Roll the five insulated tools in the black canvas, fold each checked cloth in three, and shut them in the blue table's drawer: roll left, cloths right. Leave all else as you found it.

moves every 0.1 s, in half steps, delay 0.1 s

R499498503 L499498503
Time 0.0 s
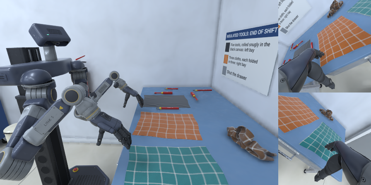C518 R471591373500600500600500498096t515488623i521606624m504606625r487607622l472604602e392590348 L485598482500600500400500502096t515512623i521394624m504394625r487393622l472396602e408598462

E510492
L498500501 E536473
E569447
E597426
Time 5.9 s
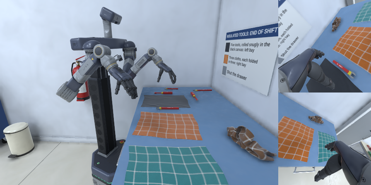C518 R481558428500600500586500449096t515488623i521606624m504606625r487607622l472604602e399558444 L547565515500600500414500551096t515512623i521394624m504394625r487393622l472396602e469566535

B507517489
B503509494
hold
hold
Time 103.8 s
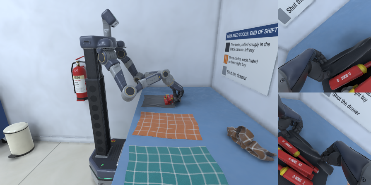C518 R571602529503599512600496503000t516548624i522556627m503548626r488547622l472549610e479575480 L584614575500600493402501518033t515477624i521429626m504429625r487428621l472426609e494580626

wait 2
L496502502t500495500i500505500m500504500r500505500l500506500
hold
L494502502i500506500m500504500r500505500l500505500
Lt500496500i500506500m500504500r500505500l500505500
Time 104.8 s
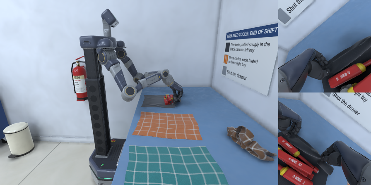C518 R571602529503599512600496503000t516548624i522556627m503548626r488547622l472549610e479575480 L583614575500600493402501518016t515469624i521440626m504437625r487438622l472437609e493580626

Lt500496500i500506500m500504500r500505500l501505500
L494502502t500495500i500506500m500505500r500505500l501505500
L494502502t500495500i500507499m500504500r500505500l500505500
L494502502t499495500i500507498m500504500r500505500l500505500
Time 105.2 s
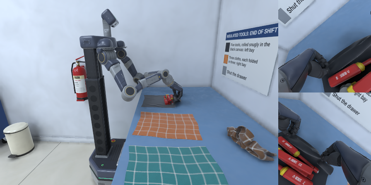C518 R571603529503599512600496503000t516548624i522556627m503548626r488547622l472549610e479575480 L583614575500600493402501518005t516465624i521447626m504443625r487444622l473443609e493580626

Lt499495499m500504500r500505500l500505500
Lt500494499m500505500r500505500l500504500
Lt500498499i499502499m500505500r500504500
Lm500505500
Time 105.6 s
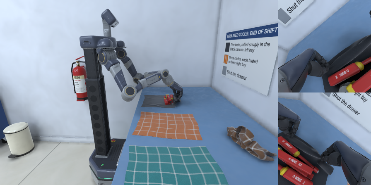C518 R571602529503599512600496503000t516548624i522556627m503548626r488547622l472549610e479575480 L582614575500600493402502518000t515462625i522449626m504447625r487451622l472450609e492581626

L498504500500500500500t500496499m500501500
Lt501485495i499508497m500501498
Lt502474490i499514494m500504497
Lt504467484i498519491m501507496
L498502502
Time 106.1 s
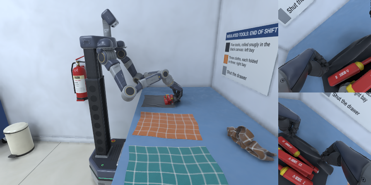C518 R570602529503599512600496503000t516548624i522556627m503548626r488547622l472549610e479575480 L582614575500600493402502518000t515461625i521448626m504451624r487453622l472451609e492581626

hold
hold
L496498500
L496494500
L496490500
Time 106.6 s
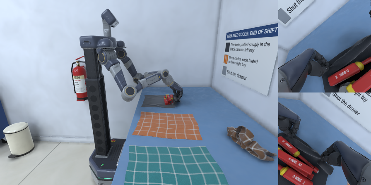C518 R571603529503599512600496503000t516548624i522556627m503548626r488547622l472549610e479575480 L582614575500600493402501518000t516460624i523448626m505451624r487453622l472451609e492581626

L496486500
L496482500
L494482500
L494486500
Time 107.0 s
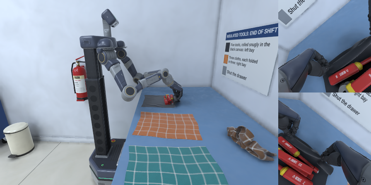C518 R571602529503599512600496503000t516548624i522556627m503548626r488547622l472549610e479575480 L582611575500600493402502518000t516460624i523448626m505451624r487453622l472451609e493581626

L492488500
L490486500
L488486502
L488488500e502498508
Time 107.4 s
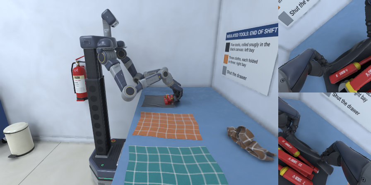C518 R571603529503599512600496503000t516548624i522556627m503548626r488547622l472549610e479575480 L580609574500600493402502518000t516460624i523448626m505451624r487453622l472451609e492581626

L488490500
L490490500
L492494500
L492496500
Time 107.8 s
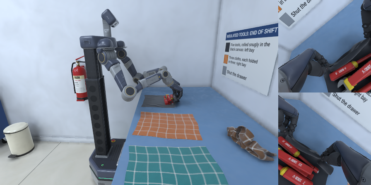C518 R571603529503599512600496503000t516548624i522556627m503548626r488547622l472549610e479575480 L578606575500600493402502518000t516460624i523448626m505451624r487453622l472451609e492581627

hold
hold
hold
R496498500 L496496500
R494496500 L494492500
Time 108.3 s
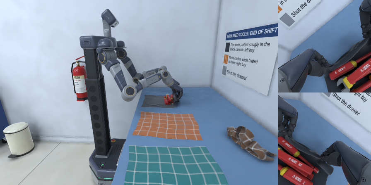C518 R571602529503599512600496503000t516548624i522556627m503548626r488547622l472549610e479575480 L577606575500600493402502518000t516460624i523448626m505451624r487453622l472451609e492581627

R492492500498502498500 L492488500500500498500
R490490500 L490486502
R488488500500502498500 L486482502500500498500
R486488500500504496500 L484482500498500496500
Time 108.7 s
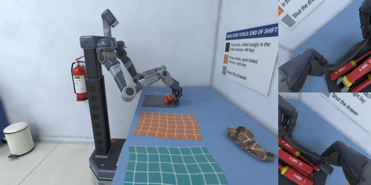C518 R569601529504599512600496502000t516548624i522556627m503548626r488547622l472549610e478575480 L576604575501600493402502518000t516460624i523448626m505451624r487453622l472451609e491581627

R482490500498504496500 L482484500498500496500
R480490502e492502496 L480486500500500496500
R480492502498502498500e490502496 L480490500500500496500
R480496500498502496500e484508500 L480492500500500496500
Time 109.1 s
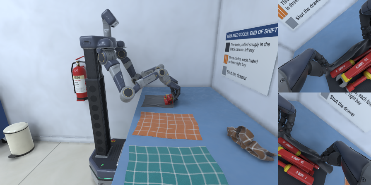C518 R566599529507599511600493500000t516548624i522556627m503548626r488547622l472549610e476577480 L573601575504600492402505517000t516460624i523448626m505451624r487453622l472451609e488583628

R478498502498502496500e480512502 L478494502500502494500
R476494502498500496500e480512502 L476494502498502494500
R476494502498500496500e478512502 L474494502498500496500
R474498502500502496500e476512504 L474496502500500496500
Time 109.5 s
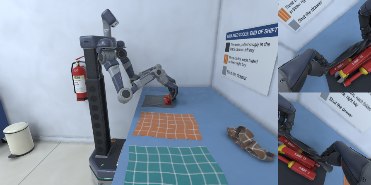C518 R562598529510599509599490499000t516548624i522556627m503548626r488547622l472549610e472579480 L568599575508599491402509518000t516460624i523448626m505451624r487453622l472451609e483585628

R476498502500502496500 L478496502500500494500
R480498502 L480498502
R484498502498500498500 L484498502500500498500
R488500500 L488498502500500498500
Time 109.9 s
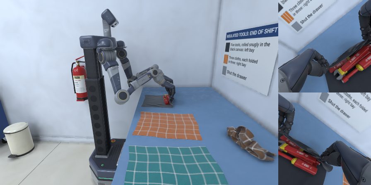C518 R557598530513599509599487498000t516548624i522556627m503548626r488547622l472549610e466582482 L564599575511599491402513518000t516460624i523448626m505451624r487453622l472451609e477588627

hold
hold
hold
hold
hold
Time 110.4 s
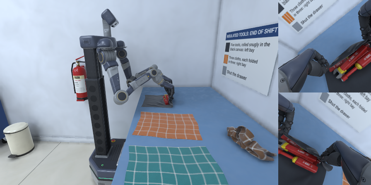C518 R556598529514599508599487498000t516548624i522556627m503548626r488547622l472549610e465582482 L563599575512599491403514518000t516460624i523448626m505451624r487453622l472451609e475588627

hold
hold
hold
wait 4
R496496500500500498500 L496498502
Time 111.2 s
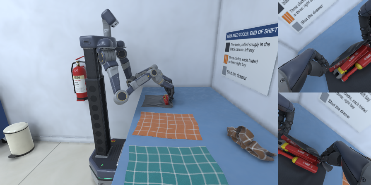C518 R556598529514599508599487498000t516548624i522556627m503548626r488547622l472549610e465582482 L563599575512599491403514518000t516460624i523448626m505451624r487453622l472451609e475588627

R492494500 L492496502
R488492498 L488492504498500498500
R484488496498502498500 L484490506498500496500
R482486496498502496500 L480490506
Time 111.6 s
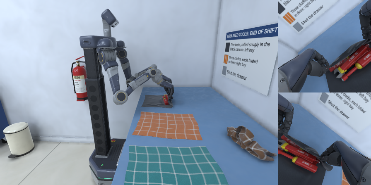C518 R555597529515599508599486498000t516548624i522556627m503548626r488547622l472549610e464583482 L561598576513599490403515518000t516460624i523448626m505451624r487453622l472451609e474589627

R478488498498502496500 L478490506500500498500
R478492498 L478492506500500496500
R478496498498502498500 L478496504
R476498500 L478498504500500498500
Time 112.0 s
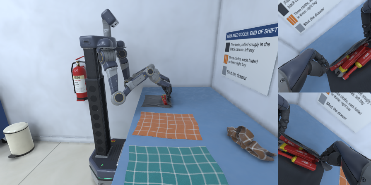C518 R551595528517598507598483496000t516548624i522556627m503548626r488547622l472549610e460584484 L557596577516598490403517518000t516460624i523448626m505451624r487453622l472451609e469590625

R478500500500500498500 L478500504500500498500
R478502502500500498500 L478502504500500498500
R476502502500500498500e470510514 L478502502500500498500
R474506500500500498500e466512518 L480504502500500498500
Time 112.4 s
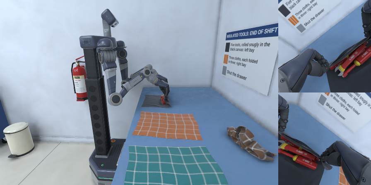C518 R546595529519598506598481496000t516548624i522556627m503548626r488547622l472549610e454587487 L553596578517598490403519517000t516460624i523448626m505451624r487453622l472451609e462591623

R476506500e464512524 L480506502500500498500
R480508502498500498500e466510528 L480508502500500498500
R482508504 L482506502
R486506504 L486506500
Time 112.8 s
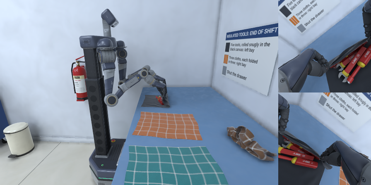C518 R542597529521598506598480496000t516548624i522556627m503548626r488547622l472549610e446590493 L549598578518598490404520518000t516460624i523448626m505451624r487453622l472451609e455592621

R490504502 L492504502500500498500
L496502502
hold
hold
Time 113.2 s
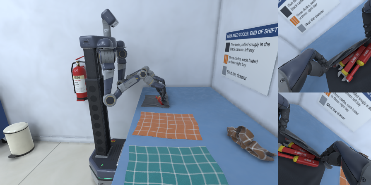C518 R541598529521598506598480496000t516548624i522556627m503548626r488547622l472549610e443591496 L547599579519598490404521518000t516460624i523448626m505451624r487453622l472451609e451592619

hold
hold
hold
hold
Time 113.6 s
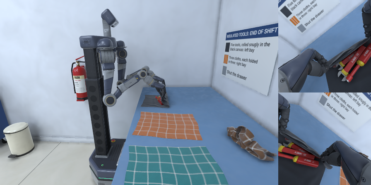C518 R541598529520598506598480496000t516548624i522556627m503548626r488547622l472549610e443590496 L547599578519598490404521517000t516460624i523448626m505451624r487453622l472451609e451592619

hold
hold
R502500500 L504498500
R510498500e516500494 L510498498500500502500
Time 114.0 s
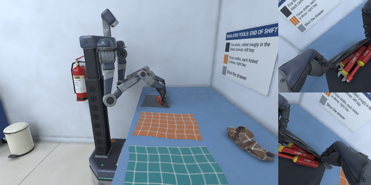C518 R541598529520598506598480496000t516548624i522556627m503548626r488547622l472549610e443590496 L548599578519598490404521517000t516460624i523448626m505451624r487453622l472451609e451592619

R520496498500500502500 L518496498
R526496498 L526494498500500504500
R534496498502500504500 L532496496500500504500
R540496498502500506500 L536496496500500504500
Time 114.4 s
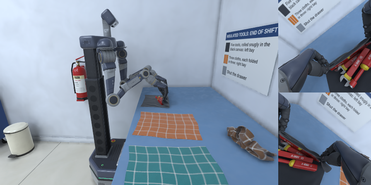C518 R546597529519598506598481496000t516548624i522556627m503548626r488547622l472549610e449589491 L552598578517598490403518517000t516460624i523448626m505451624r487453622l472451609e459592622

R542496498500500504500 L538496496500500504500
R540498498500500504500 L538496498500500504500
R538498498500500504500 L534498498502500504500
R538500498500500504500 L534500496502500506500
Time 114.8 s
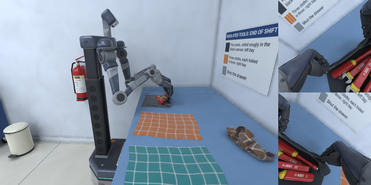C518 R555597529515599506599485496000t516548624i522556627m503548626r488547622l472549610e462584484 L561598577513599490403515518000t516460624i523448626m505451624r487453622l472451609e471590626

R540504498500500506500 L534504496500500506500e548482514
R540508498500500506500 L536510498500500504500
R540512498500500504500 L534514498500500504500
R540518498500500504500e536478494 L532518498500500506500
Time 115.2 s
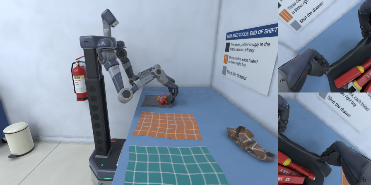C518 R564599528510599506599490496000t516548624i522556627m503548626r488547622l472549610e472579482 L569600576509599491402510518000t516460624i523448626m505451624r487453622l472451609e481586628

R538520498500500506500 L530520498502500506500
R534520498500500506500 L528520498502500504500
R530522498500500504500 L526522498500500504500
R528522498502500504500 L524524498500500504500
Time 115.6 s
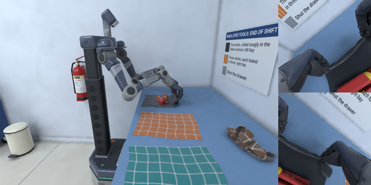C518 R573603528506600506600495496000t517548624i522556627m503548626r488547622l472549610e480575482 L576604575504600492402506518000t516460624i523448626m505451624r487453622l472451609e488583628

R524524500 L522526498500500504500
R522526498500500502500 L520526498
R516522498500500502500 L514524498502500502500
R512516500500500502500 L508520500
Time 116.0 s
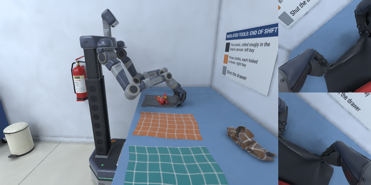C518 R578609527503600507600497496000t516548624i522556627m503548626r488547622l472549610e484573483 L581610575501600492402503518000t516460624i523448626m505451624r487453622l472451609e492581627

R506510500 L502514500
R502504498 L500508500
L498506500
R498500500
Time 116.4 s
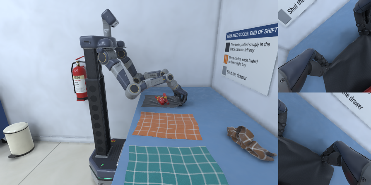C518 R580611527502600507600498496000t516548624i522556627m503548626r488547622l472549610e485572484 L582613575501600493402502518000t516460624i523448626m505451624r487453622l472451609e492581627

hold
hold
hold
hold
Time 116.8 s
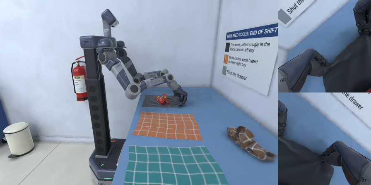C518 R580611527502600507600498496000t517548624i522556627m503548626r488547622l472549610e485572484 L582614575501600493402502518000t516460624i523448626m505451624r487453622l472451609e492581627

L498500500
hold
hold
L500500500i496519492
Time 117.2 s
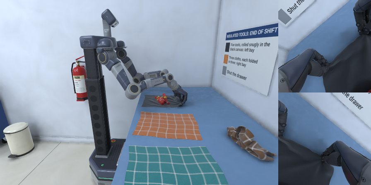C518 R580611527502600507600498496000t516548624i522556627m503548626r488547622l472549610e485572484 L582614575501600493402502518000t516460624i523448626m505451624r487453622l472451609e492581627

L504502500t501481492i497508497m499497500r499491502l498493502
L504502500t499510500i499484501m499478502r498476503l497479503
L504502500t499532501i500468500m499466502r499464501l499467501
L506502500500500502500t500537501i499466499m500474501r500469498l501473499
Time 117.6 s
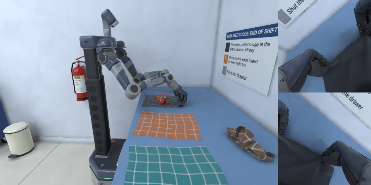C518 R580611527502600507600498496000t516548624i522556627m503548626r488547622l472549610e485572484 L583614575501600493402502518008t515462624i521442626m504437626r486436625l469436612e493580627

L506502500i499473497m500483499r502483497l502485498
L504502500t500514498i499487497m500485498r502493498l503491497
L502502500t500504500i500498500m500486499l502494498
L504500498i500502501m500490499
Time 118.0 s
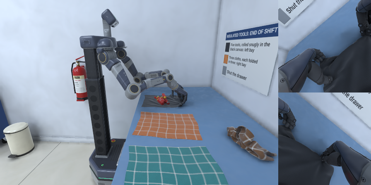C518 R580611527502600507600498496000t517548624i522556627m503548626r488547622l472549610e485572484 L584614574500600493402501518071t515496624i521408624m504411625r488412622l472413610e494580626

L504500498t500499500m500498500
L504500500t500495500i500504500m500502501r500504500l500502500
L504500500t501487500i500507500m500506501
L504500500t501480499i500510500m500507500l500502500
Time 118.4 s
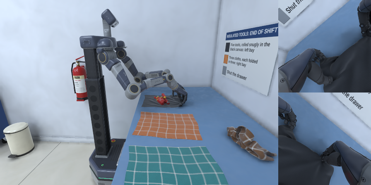C518 R580611527502600507600498496000t516548624i522556627m503548626r488547622l472549610e485572484 L585614574500600493402501518069t515494624i521413625m504407625r488413622l473414610e495579626

L504500500i500508500m500507500r500503500l499501499
L504500498t500492499i500506500m500507500r500507500l499503499
L504500498i500505500m500507500r500509500l499505498
L504500500t499501500r500508500l499505498
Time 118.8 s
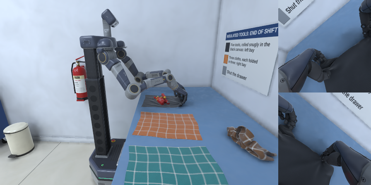C518 R580611527502600507600498496000t516548624i522556627m503548626r488547622l472549610e485572484 L587614574500600493402501518043t516477623i521423625m504416625r488420622l473420611e496578626

L504500500m500504501r500506500l500503499
L504500500t500502501l500503500
L504500500r500503500
L504500500m500501500l500502500
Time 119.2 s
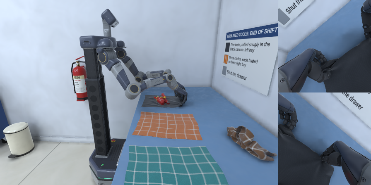C518 R580611527502600507600498496000t516548624i522556627m503548626r488547622l472549610e485572484 L588614574500600493402502518041t515479624i521426625m504422625r488427622l473425609e497578625

L504500498i500501500r500502500l500502500
L504502498
L504502500
L504500500
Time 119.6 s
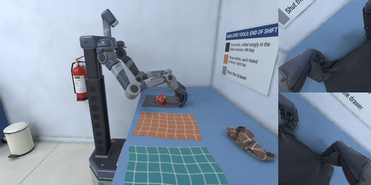C518 R580611527502600507600498496000t516548624i522556627m503548626r488547622l472549610e485572484 L589614573500600493402501518041t515481624i520426625m504422625r488429622l472427609e499577625

L504500500
hold
L500502500
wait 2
L498492502t500499500
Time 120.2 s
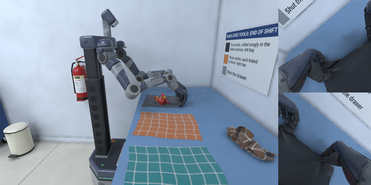C518 R580611527502600507600498496000t516548624i522556627m503548626r488547622l472549610e485572484 L590614573500600493402501518042t515481624i520427625m504422625r488429622l472427609e499576625

L496482502t500501500i501498500r500498500l500498500
L494468504t499509500i501490500m500493500r500488500l500488501
R498498500 L490458504t499505500i500495500m500498500r500492500l500492500
L484458502500498500500t500511500i500489500m500492500r500487500l500488499e506494508
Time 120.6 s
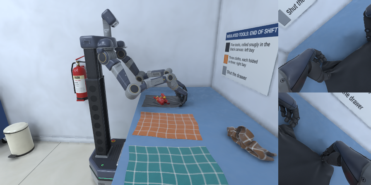C518 R580611527502600507600498496000t517548624i522556627m503548626r488547622l472549610e485572484 L590610574500600493402501518047t515483624i521423625m504420625r488425622l472422610e500576625

L478460500500496500500t500504500i500497500m500498500r500495500l500496499
L472462498500496500500t500510500i500490500m500491500r500489500l500491498
L464466498500496502500t500503500i500498500m500497500r500497500l500497499
L454470496500496502500t500510500i500491500m500490500r500490500l501493498
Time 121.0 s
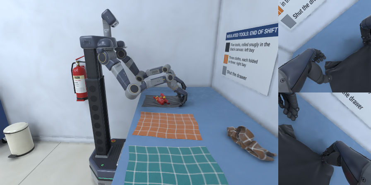C518 R580611527502600507600498496000t517548624i522556627m503548626r488547622l472549610e485572484 L585602574501600493401502516064t515492625i521414625m504414625r488413622l472411609e499576627

L450474496500494502500t500504500i500496500m500496500r500496500l500497499
L450482494t500511500i500489500m500489500r500490499l500491496
L456490494500498502500t500505500i500495500m500495500r500496499l500496498
L466496496500498502500t500506500i500495500m500494500r500494500l500495497
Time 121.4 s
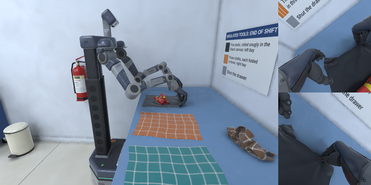C518 R580611527502600507600498496000t517548624i522556627m503548626r488547622l472549610e485572484 L575596573500600493401501512083t515502625i521404626m504404625r488404622l472404606e495579627

L476496498i500497500m500497500
L486498498r500497500
hold
Lt500501500
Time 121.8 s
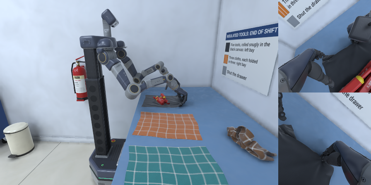C518 R580611527502600507600498496000t517548624i522556627m503548626r488547622l472549610e485572484 L570596572499600493401500511094t515507624i521398625m504399625r488398622l473402606e492581626

hold
hold
hold
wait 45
L488498496500496500500
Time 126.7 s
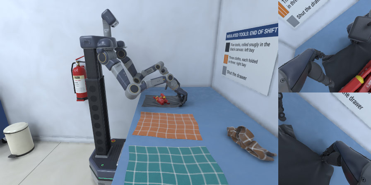C518 R580611527502600507600498496000t517548624i522556627m503548626r488547622l472549610e485572484 L570596572499600493401500511095t515508624i521399626m504398625r488397621l473402606e493581626

L478500488500494500500t500501500i500499500m500499500r500499500l499496498
L466500478500492500500
L456500470500488500500t500501500i500498500m500498500r500498500l499496498
L448502464502484500500r500499500
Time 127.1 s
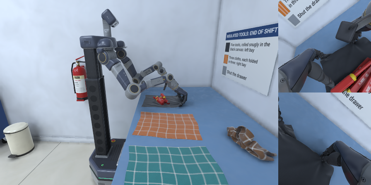C518 R580611527502600507600498496000t517548624i522556627m503548626r488547622l472549610e485572484 L565596569499600492400500506096t515509624i521398625m504398625r488397622l472400605e491582625

L444504462502484500500t500502500i500498500m500498500r500499500l500497498e492506484
L446506464500484500500r500499500e494504484
L450508466500482500500t501502500i500498499m500498500r500498500l500497498
L456508470500482500500
